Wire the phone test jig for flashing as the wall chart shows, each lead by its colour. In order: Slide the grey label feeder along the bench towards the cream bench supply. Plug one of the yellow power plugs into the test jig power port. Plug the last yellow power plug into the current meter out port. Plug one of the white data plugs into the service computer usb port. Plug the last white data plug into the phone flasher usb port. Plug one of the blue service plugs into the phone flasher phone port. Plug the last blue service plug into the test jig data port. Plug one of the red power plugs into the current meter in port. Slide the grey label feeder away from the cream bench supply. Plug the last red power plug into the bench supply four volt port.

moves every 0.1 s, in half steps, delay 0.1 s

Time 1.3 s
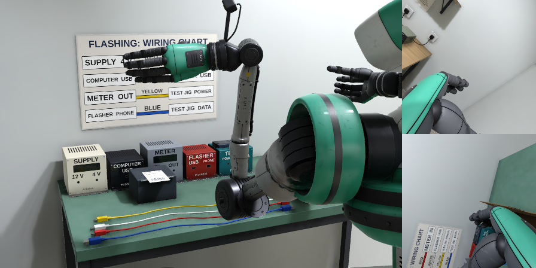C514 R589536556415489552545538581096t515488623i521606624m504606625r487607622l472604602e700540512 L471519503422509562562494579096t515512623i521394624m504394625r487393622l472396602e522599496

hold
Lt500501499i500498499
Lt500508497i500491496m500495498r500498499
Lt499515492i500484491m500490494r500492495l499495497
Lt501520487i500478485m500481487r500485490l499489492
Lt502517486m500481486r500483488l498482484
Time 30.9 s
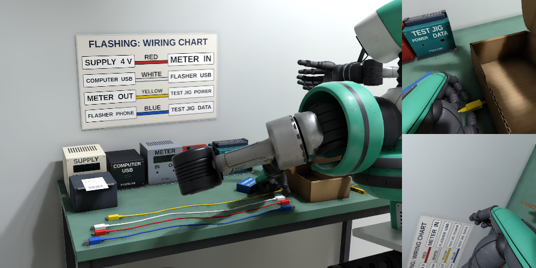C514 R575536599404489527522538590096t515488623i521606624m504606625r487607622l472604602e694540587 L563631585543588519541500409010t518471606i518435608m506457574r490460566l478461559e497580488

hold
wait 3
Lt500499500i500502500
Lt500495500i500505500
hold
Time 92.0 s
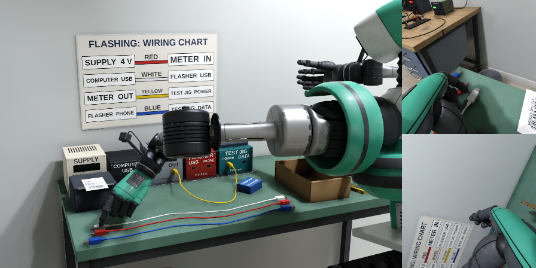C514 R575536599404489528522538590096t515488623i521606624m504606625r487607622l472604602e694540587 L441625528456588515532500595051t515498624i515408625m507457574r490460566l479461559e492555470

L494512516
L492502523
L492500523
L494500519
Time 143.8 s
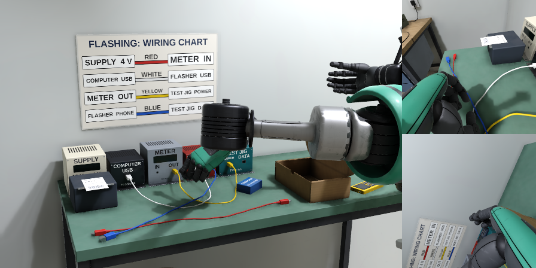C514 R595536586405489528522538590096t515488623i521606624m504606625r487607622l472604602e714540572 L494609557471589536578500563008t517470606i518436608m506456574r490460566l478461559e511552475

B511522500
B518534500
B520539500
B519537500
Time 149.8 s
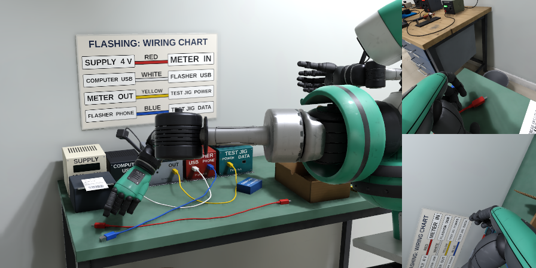C514 R573536588405489528522538590096t515488623i521606624m504606625r487607622l472604602e691541575 L441622527454588510520500598030t516485609i516424608m506456574r490460566l478461559e488556470

L509500482500464500500t501490498i500505500
L508500480500464500500t500497499i500504500
L508498480500464500500
L508500480500464500500t500501500
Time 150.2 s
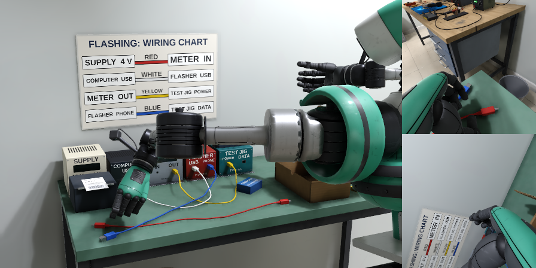C514 R573536588405489528522538590096t515488623i521606624m504606625r487607622l472604602e691541575 L443622522453588497492499600017t517476606i517432608m506456574r490460566l478461559e488556474

L508500480499464498500t500498500i500501500
L506500481499464498500t500496500
L506500481500466500500t500499500i500502500
L508500480500466500500t500494498i501508497m500500498r500500498l501500498
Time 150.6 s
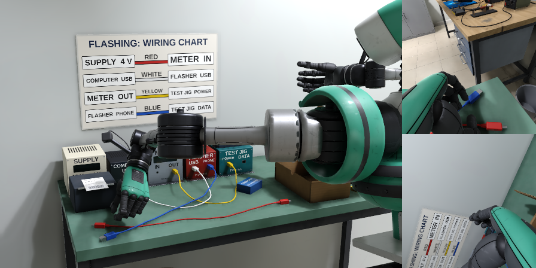C514 R573536588405489528522538590096t515488623i521606624m504606625r487607622l472604602e691541575 L445622517456588484465500594015t517474606i517433608m506456574r490460566l478461559e489557477

L506498481500464500500t500499500i500502500m500500501r500500501l501500500e502494513
L506498481500464500500i500498500m500500501r500500501e501490516
L503502481500468500500r500500501l500500501e501496512
L502508482500474500500e502500506
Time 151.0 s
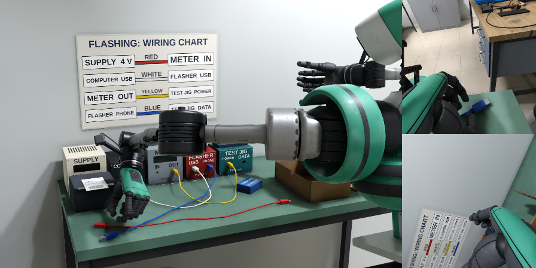C514 R573536588405489528522538590096t515488623i521606624m504606625r487607622l472604602e691540574 L446622513461588473442500581012t517473606i518435607m506457574r490460566l479461559e489557479

L498514487500484500500
L496514491
L497510495
hold
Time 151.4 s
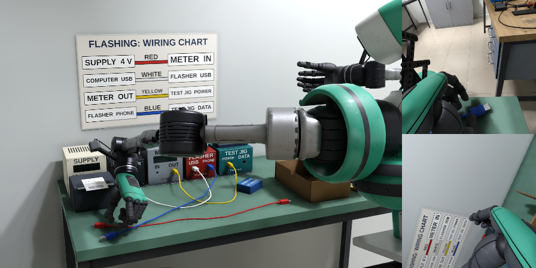C514 R573536588405489528522538590096t515488623i521606624m504606625r487607622l472604602e691540574 L446625510464588469434500575013t517473606i518433607m506456574r490460566l479461559e489557481

hold
hold
L499510498
L499522496
L499528496502502499500
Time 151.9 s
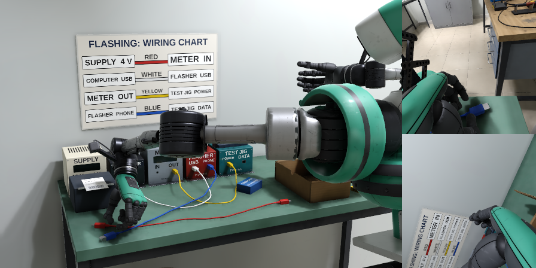C514 R573536588405489528522538590096t515488623i521606624m504606625r487607622l472604602e691540574 L446626510464588469434500575013t517473606i518433607m506456574r490460566l479461559e490558481

L499526498
L499520498
L500514500
hold
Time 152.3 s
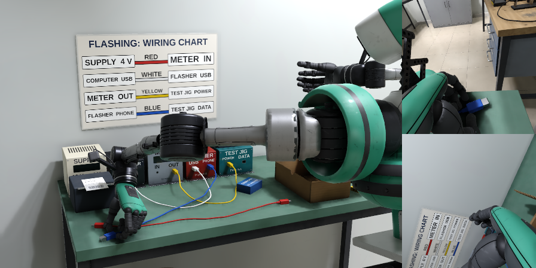C514 R573536588405489528522538590096t515488623i521606624m504606625r487607622l472604602e691540574 L445631509465588470435500576013t517473606i518433607m506456574r490460566l479461559e490560482

hold
hold
Lt500496501i500504501
hold
Li500504500
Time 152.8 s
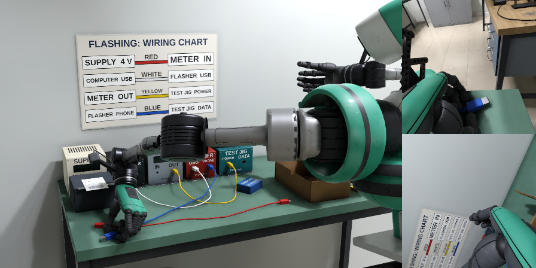C514 R573536588405489528522538590096t515488623i521606624m504606625r487607622l472604602e691540574 L446632509464588470435500576011t518471606i518435608m506456574r490460566l479461559e490560482

Lt499497500i500505500
L499502498i500505500
Lt499498500
Lt500497500i501505500
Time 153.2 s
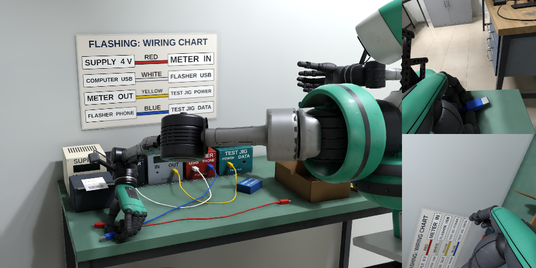C514 R573536588405489528522538590096t515488623i521606624m504606625r487607622l472604602e691540574 L446632509465588470435500576005t518468606i518440608m506457574r490460566l479461559e490560482

L500502500t501493496i502508496m500500499r500500499l500500499
Lt502484491i504516490m500500497r500500497l500500497
Lt503477485i505521484l501500497
L500500500m500500497r500500497
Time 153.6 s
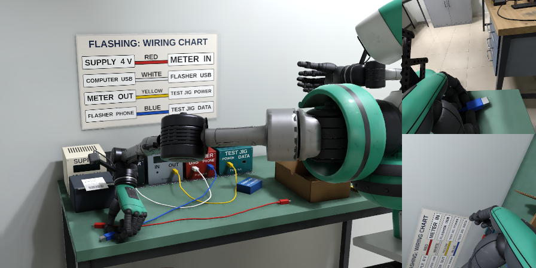C514 R573536588405489528522538590096t515488623i521606624m504606625r487607622l472604602e691540574 L446632509465588470435500576003t519467606i518441607m506456572r490460564l478461558e490560482

Lt502475484i505523484m500500497r500500497l501499498
Lm500500497l501499498
Lt501477486i505521486m500500497r500500497l500500498
Lt501475483i505523482m500500497r500500497l500500498
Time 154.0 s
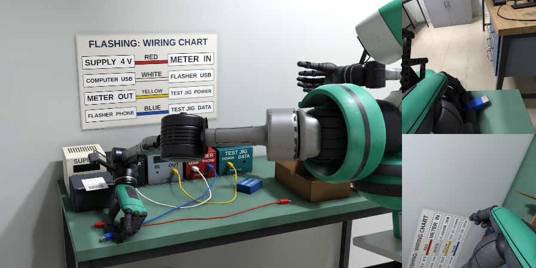C514 R573536588405489528522538590096t515488623i521606624m504606625r487607622l472604602e691540574 L446632509465588470435500576003t519467607i519441608m506456569r490460561l479460555e490560482

L500494500m500500497l500500498
L500482500m500500497r500499497l500499498
L503464500t502477485i505522484m500500497l500499498
L508446504500502500500t501481488i504519487m500500497r500499498l500499498
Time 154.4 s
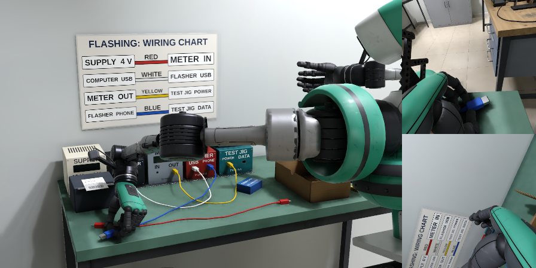C514 R573536588405489528522538590096t515488623i521606624m504606625r487607622l472604602e691540574 L446629509465589470435500576003t519466607i519441608m506456565r490460558l479460552e490559481

L518448509500512500500t500485491i503515490m500500497r500499498l500499498e495474482
L529466517497528500500t500487493i503513492m500499498e498474477
L537482521497538500500t500488493r499499499l500499499e498484480
L543490526499542498500t500486492i503515491m500499500r499498500l500499500e499486484
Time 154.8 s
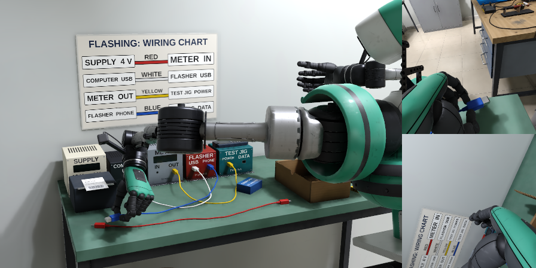C514 R573536588405489528522538590096t515488623i521606624m504606625r487607622l472604602e691540574 L450620512460588475447500585003t519467607i519441608m506456562r490459556l478459550e489555477

L546492531500542500500t500484490i502517489e499488488
L547492536498542501500t501481489i503519487e499496496
L548492537497540500500t502479487i505521485e500498500
L549492542499540498500t503477485i505523483m500500501e501492509
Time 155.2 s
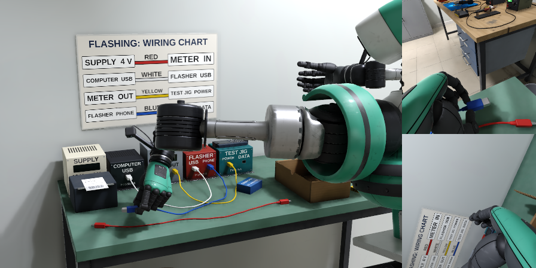C514 R573536588405489528522538590096t515488623i521606624m504606625r487607622l472604602e691540574 L460618520454588488476501597003t518467606i519441609m506455562r490457556l478458550e489552474

L552492547499542498500t503476484i505524482
L559492549500542500500
L560494551500540500500t502479487i505521485m500500499
L559492554499540498500t502480487i505520485
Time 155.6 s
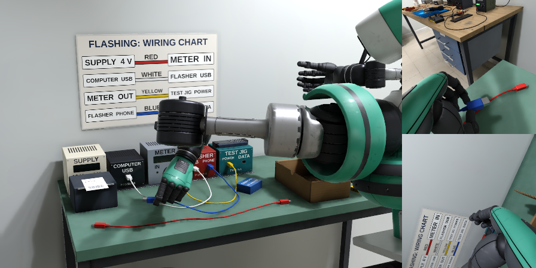C514 R573536588405489528522538590096t515488623i521606624m504606625r487607622l472604602e691540574 L472617531453588503508501600003t518467607i518441609m506455563r490457556l478458550e489551477

L562492557499542498500t502480488
L570492561500542500500t501485491i503516489m500499499r500499499
L573492563500542500500t501489494i503512492e516480555
L573492563500542500500e521470558
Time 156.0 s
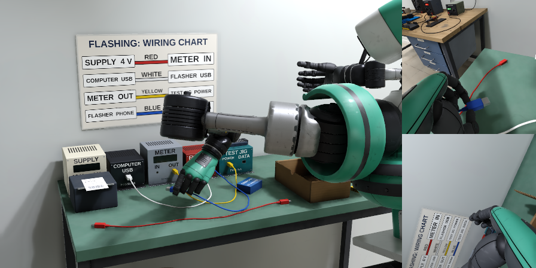C514 R573536588405489528522538590096t515488623i521606624m504606625r487607622l472604602e691540574 L487615544457589516539502592003t518467607i519441609m506455561r490457555l478458550e491550485

L575492562500542500500m500500501e524478559
L580492562500540500500e526488558
L581492563500538500500e527492557
L582492562500538500500e537476560
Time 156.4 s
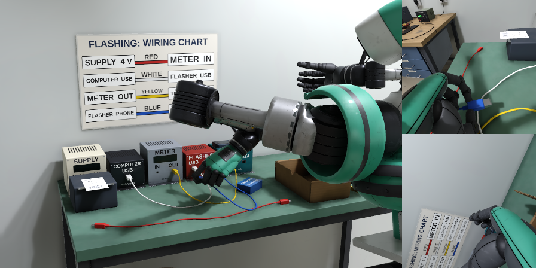C514 R573536588405489528522538590096t515488623i521606624m504606625r487607622l472604602e691540575 L504614559463588528565503576003t518467606i523442608m506454562r490456555l478458550e495545498

L584494561500538500500e545466561
L586490560500538500500t502486493i499514491r500500501
L586494557500536500500t502483491i499516489
L587494554500534500500t502484491
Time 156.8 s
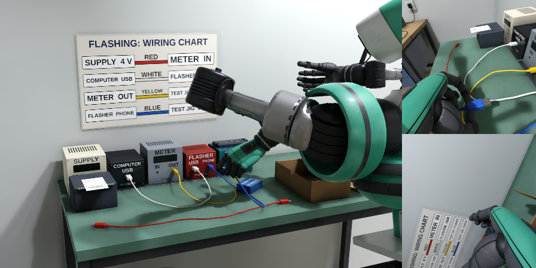C514 R573536588405489528522538590096t515488623i521606624m504606625r487607622l472604602e691540574 L522612573472589537584504555004t518467607i519441608m506454562r490456556l478458550e505540511

L585494555500536500500t501487493i503513492r500500499
L583496559500536500500
L568504570500528500500
L544514584502514499500t501484491i503515490
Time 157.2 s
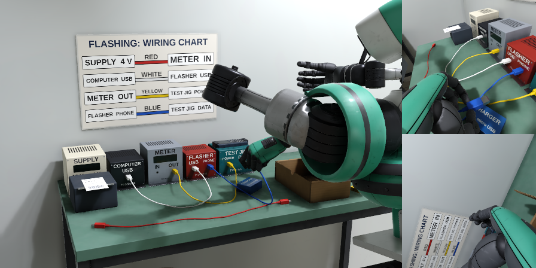C514 R573536588405489528522538590096t515488623i521606624m504606625r487607622l472604602e691540574 L541612586482589542595504531004t519467607i518442608m506454562r490456555l478458550e514539522

L523524596502506499500t502482489i504517488
L509528601t502480487i504519486
L496532596t502477486i504521485
L486534585t502475484i505523483
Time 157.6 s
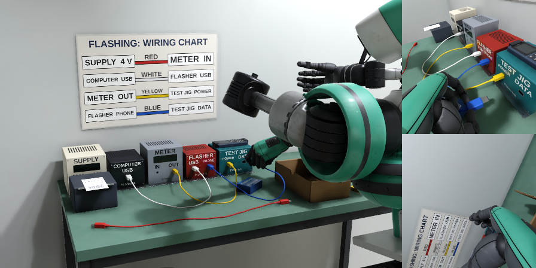C514 R573536588405489529523538590096t515488623i521606624m504606625r487607622l472604602e691540574 L546617607484589543596504527004t519467607i518442608m506454562r490457555l478458550e527545532

L481528567
L482520544
L487510524i505523482
L493504507
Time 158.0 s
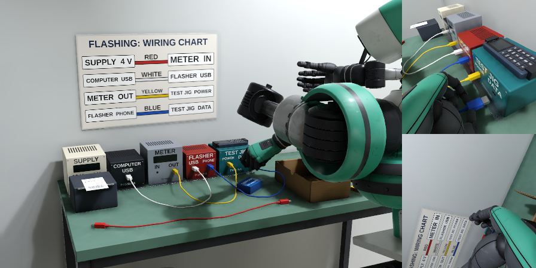C514 R573536588405489528522538590096t515488623i521606624m504606625r487607622l472604602e691540574 L543623620484589543596504527003t519467607i519442608m506454562r490457555l478458550e537552537

Lt502477484i505522483
Lt502481488i504518487m500500499
Lt501485491i503515490r500499499l500500499
L498498501t500488494i502512493
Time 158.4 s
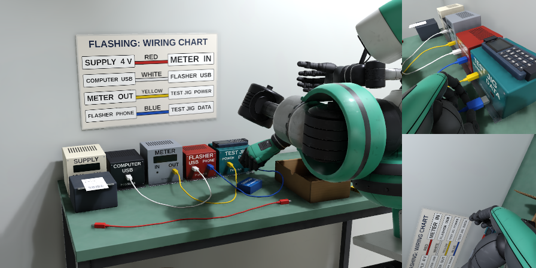C514 R573536588405489528522538590096t515488623i521606624m504606625r487607622l472604602e691540574 L542623620484589544596504527004t519467607i518442608m506454562r490456555l478458550e537553537

L493500505500498500500l501500500
L487502509500496500500m500500501r500501501
L488502511
L492500510
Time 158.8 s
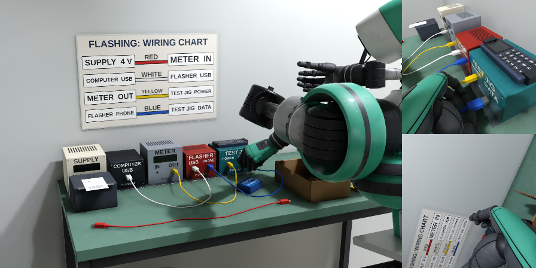C514 R573536588405489528522538590096t515488623i521606624m504606625r487607622l472604602e691540574 L541624622484589543596504529004t519467607i518442608m506454562r490456555l478458550e538554537

L496498508
L497496507
L501496504
Lt501485492i503514491l500501501
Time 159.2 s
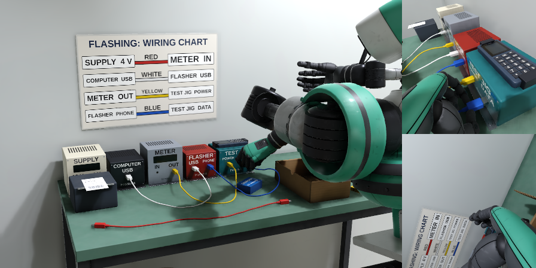C514 R573536588405489528522538590096t515488623i521606624m504606625r487607622l472604602e691540574 L540623623483589543596504529004t518467607i518442608m506454562r490457556l478458550e539555538

L500498503t502483490i504516489
Lt501485492i503514491
Lt502483490i504516489
Lt502481488i504518487
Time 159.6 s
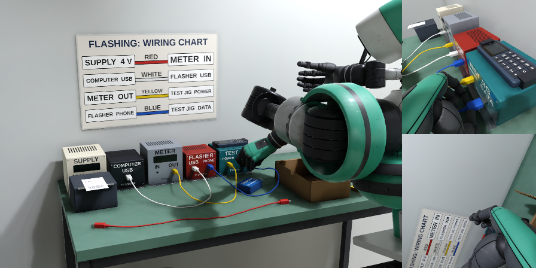C514 R573536588405489528522538590096t515488623i521606624m504606625r487607622l472604602e691540574 L540623624483589543596504529004t518467607i518442608m506454562r490457556l478459551e540555538

Lt502478486i505520485
Lt502476485i505522483
Lt503475484i506523482
L499498508500492500500
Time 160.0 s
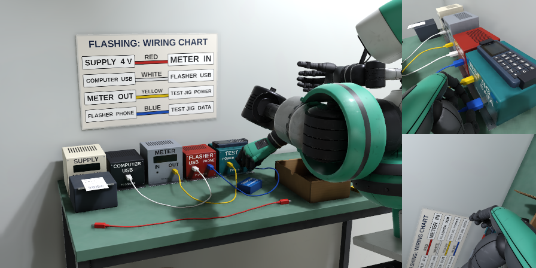C514 R573536588405489528522538590096t515488623i521606624m504606625r487607622l472604602e691540574 L540623624483589543596504529004t519467607i518442608m506454562r490457556l478459551e540555538

L500498517502482499500e541528513
L499498523502480499500e554536514
L494498523500484500500e557534509
L493496517501490502500e542522505
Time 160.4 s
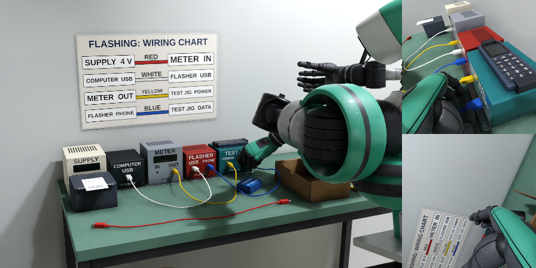C514 R573536587405489528522538590096t515488623i521606624m504606625r487607622l472604602e691540574 L540623626479589541592503540004t517467607i518441608m506454562r490457556l478459551e546559539

L494500512e521510502
hold
hold
hold
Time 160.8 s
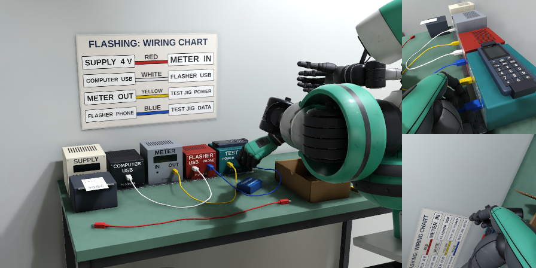C514 R573536588405489528522538590096t515488623i521606624m504606625r487607622l472604602e691540574 L539623627477588541590504543004t516466607i518441609m506454562r490457556l478459551e551562540

hold
hold
L498500501t503484491i503516490
L498500497t501497499i501503499
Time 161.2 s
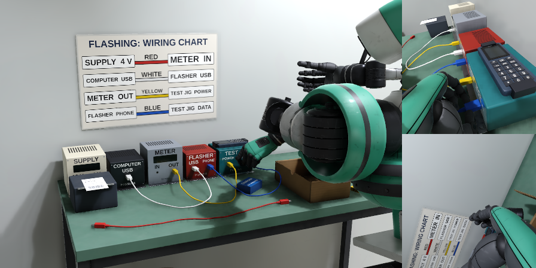C514 R573536587405489528522538590096t515488623i521606624m504606625r487607622l472604602e691540574 L539623627477588541590504543004t516466607i518441609m506454562r490457556l478459551e551562540

Lt500501500i500499500
Lt499502500i499498500
Lt500503500i499498500
L499498498t500503500i499497500
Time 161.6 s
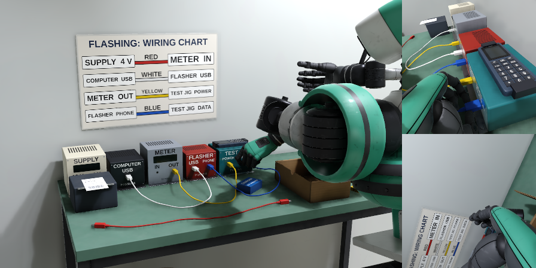C514 R573536588405489528522538590096t515488623i521606624m504606625r487607622l472604602e691540574 L539623627477588541591504542006t516468607i518439609m506454562r490457556l478459551e549561540

L500488497t500503500i499497500e492500499
L502476496t501501500m500501504r500501502l501501502e483496497
L503462491500504500500i500499499m500502507r500502506l501502505e467486494
L501452484500510500500t501499500m500502507r500501504
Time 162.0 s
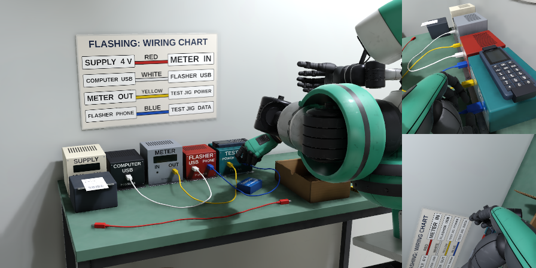C514 R573536588405489528522538590096t515488623i521606624m504606625r487607622l472604602e691540574 L539620626478588541591504542010t516471607i517436609m506455564r490458557l478459552e547561539

L498454480499524498500m500501507r500503504l500501506
L493466476499540498500m500500505r500502504
L492474471500546500500m500500502l500500503
L497480468499548498500m500500502
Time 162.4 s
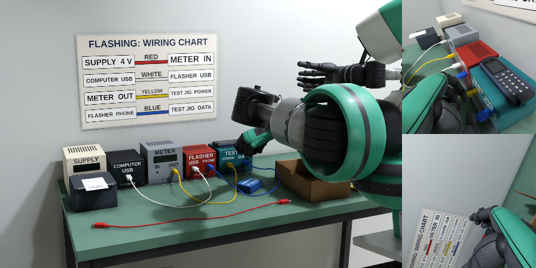C514 R573536588405489528522538590096t515488623i521606624m504606625r487607622l472604602e691540574 L539611622487588545598503521009t517470607i518436608m506457573r490461563l478461558e532553535

L504486463499548498500t501500500r500499502
L507490458499548498500
L510494454499548498500
L512498450499548498500
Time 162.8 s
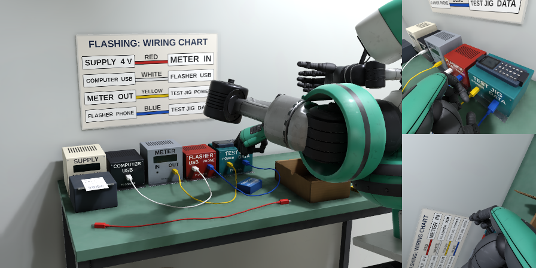C514 R573536588405489528522538590096t515488623i521606624m504606625r487607622l472604602e691540574 L541608613505589546599502485008t518470607i518436608m506457574r490460566l478461559e514548524

L515504445499548498500l500500501
L519510440499546498500
L521514436499546498500
L521518432499548498500
